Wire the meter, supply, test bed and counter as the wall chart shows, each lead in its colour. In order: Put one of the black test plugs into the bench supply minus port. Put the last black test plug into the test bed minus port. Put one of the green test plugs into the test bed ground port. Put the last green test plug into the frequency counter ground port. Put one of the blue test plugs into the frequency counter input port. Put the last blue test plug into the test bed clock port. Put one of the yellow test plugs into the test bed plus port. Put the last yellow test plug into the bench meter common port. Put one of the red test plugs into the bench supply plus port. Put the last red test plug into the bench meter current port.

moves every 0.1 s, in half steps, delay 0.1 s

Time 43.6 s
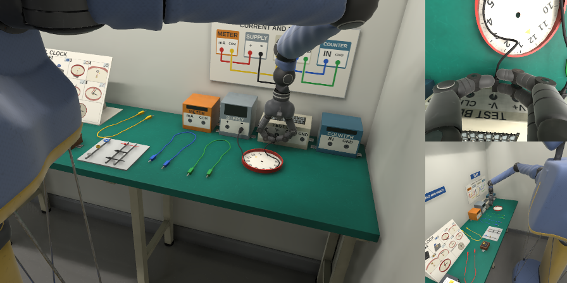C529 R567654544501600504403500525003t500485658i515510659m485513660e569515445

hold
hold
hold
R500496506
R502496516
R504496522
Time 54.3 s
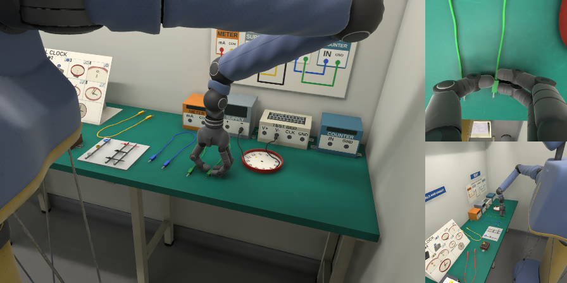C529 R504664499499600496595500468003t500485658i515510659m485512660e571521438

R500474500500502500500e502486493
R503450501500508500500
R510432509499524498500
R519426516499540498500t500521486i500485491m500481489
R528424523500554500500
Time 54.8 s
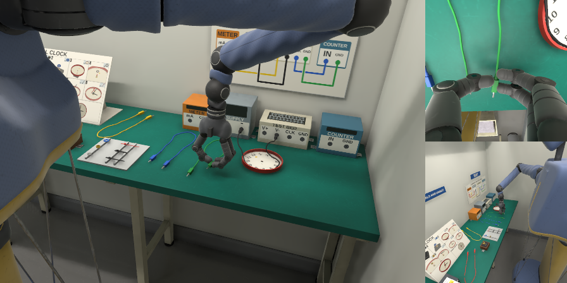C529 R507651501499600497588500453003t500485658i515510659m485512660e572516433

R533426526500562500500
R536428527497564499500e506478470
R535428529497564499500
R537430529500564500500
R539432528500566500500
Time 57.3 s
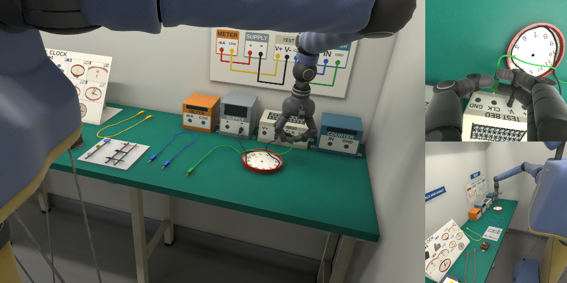C529 R580646522502600505402501520003t500485659i515510659m485512660e574516419

R537544501502506499500e497508527
R524530506e497510525
R510514505
R502504499
hold
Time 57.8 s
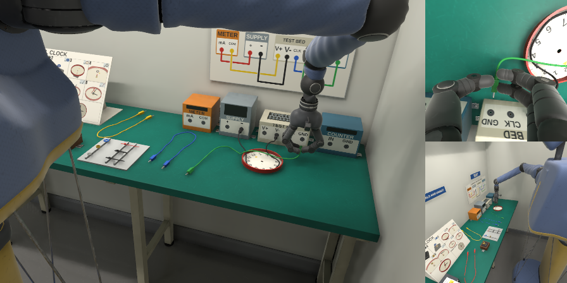C529 R586654523502600505403500523003t500485659i515510659m485512660e574517422

hold
hold
hold
hold
R505494518498500501500
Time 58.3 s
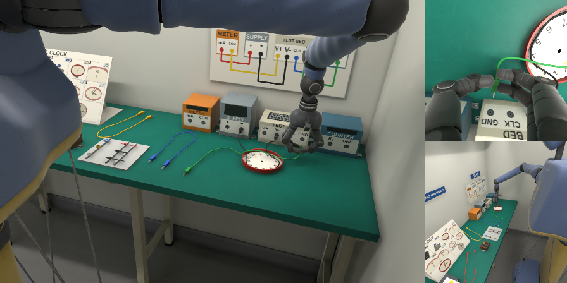C529 R586654523502600505403501523003t500485659i515510659m485512660e574517422

R510492537496500501500
R512494547
R509496541
R508496531
R507494523
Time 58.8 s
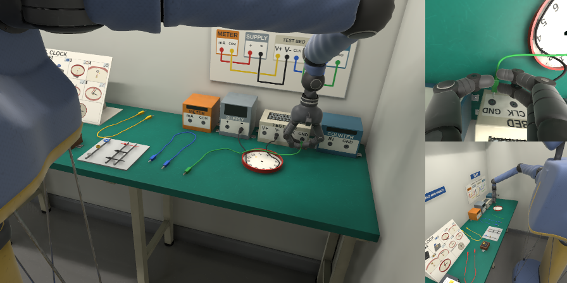C529 R589653533501600503403500523003t500485659i515510659m485512660e572518432

R505496519
R505498518
R502498512
hold
hold
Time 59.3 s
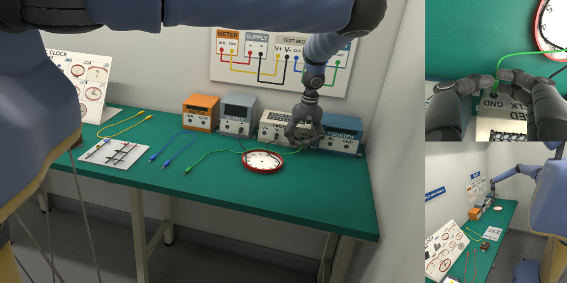C529 R591654536501600503403500523003t500485659i515510659m485512660e571519437

R502496512
R503494520
R505494524
R506494528e490502536
R507494529e490498540
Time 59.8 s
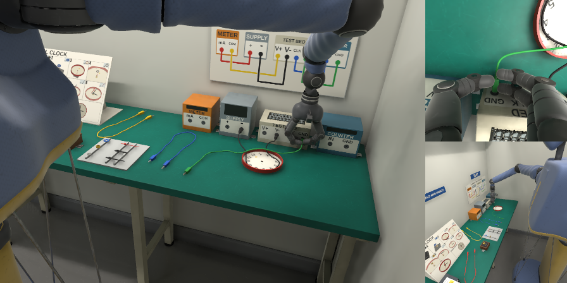C529 R592654539501600503403500523003t500485659i515510659m485513661e570519440

R508494531e491504538
R506496528e492504529
R505496524e494504524
R502496512e498502511
R499496503e502506499
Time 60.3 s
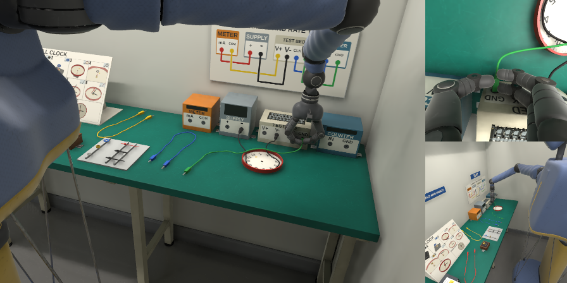C529 R592653539501600503403500523003t500485659i515510659m485513661e570518442

R498496501
hold
hold
hold
R496494501
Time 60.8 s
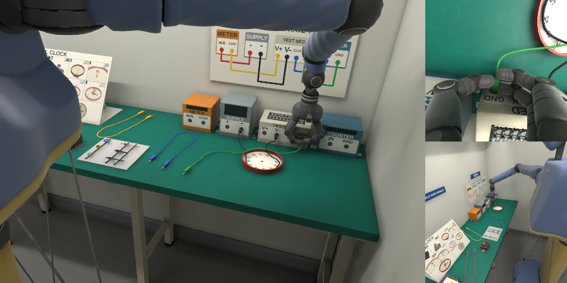C529 R592654539501600504403500523003t500485659i515510659m485512661e570518440

R494494496
hold
R496496495
hold
hold
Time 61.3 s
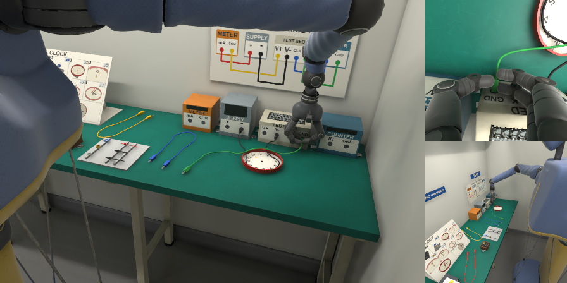C529 R591653539501600504403500523003t500485659i515510659m485512661e571518440

hold
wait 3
R497496499
hold
hold
hold
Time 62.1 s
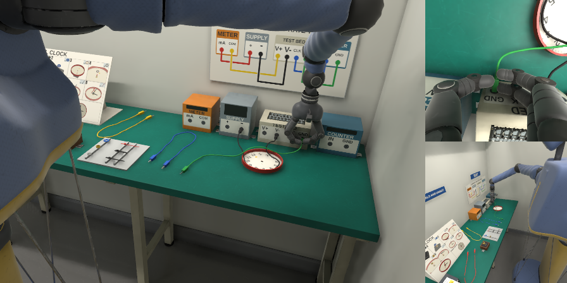C529 R591653539501600503403500523003t500485659i515510659m485512661e571518440

hold
R497496497t500517488i500488493m500484491
R498496494t500507495i500498498m500495496
R497496493t500496500i500508501m500505499
Rt500493500i500510501m500508499
Rt500492501i500511502m500508500
Rt500495500i500506501m500505500
Rt500499500i500502500m500502500
